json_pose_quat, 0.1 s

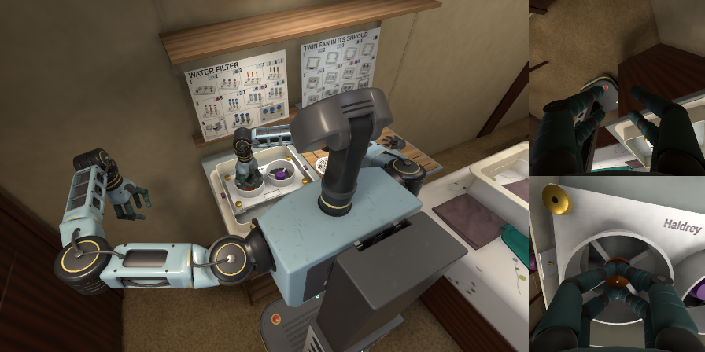R 492 46 74, -1 0 -100, 10 -99 0, 0, tips 18 -6 128, 19 4 128, -19 6 128, -19 -5 128. L 456 447 178, -8 -15 -99, 86 -50 0, 32, tips 19 24 131, 19 -24 131, -19 -24 131, -19 24 131. Base. Camera -185 251 828, 65 -26 -72, -43 -90 -6
{"right": {"position": [0.492, 0.046, 0.074], "rotation": [0.000, -0.999, -0.052, 0.004], "gripper": 0.000, "thumb": [0.018, -0.006, 0.128], "index": [0.019, 0.004, 0.128], "middle": [-0.019, 0.006, 0.128], "ring": [-0.019, -0.005, 0.128]}, "left": {"position": [0.456, 0.447, 0.178], "rotation": [0.044, 0.864, 0.496, -0.074], "gripper": 0.032, "thumb": [0.019, 0.024, 0.131], "index": [0.019, -0.024, 0.131], "middle": [-0.019, -0.024, 0.131], "ring": [-0.019, 0.024, 0.131]}, "base": [0.000, 0.000, 0.000]}

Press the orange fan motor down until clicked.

{"right": {"position": [0.493, 0.037, 0.103], "rotation": [0.000, -0.999, -0.041, 0.005], "thumb": [0.018, -0.009, 0.129], "index": [0.019, 0.005, 0.127], "middle": [-0.019, 0.005, 0.127], "ring": [-0.019, -0.005, 0.127]}, "left": {"position": [0.457, 0.447, 0.178], "middle": [-0.019, -0.024, 0.130]}}
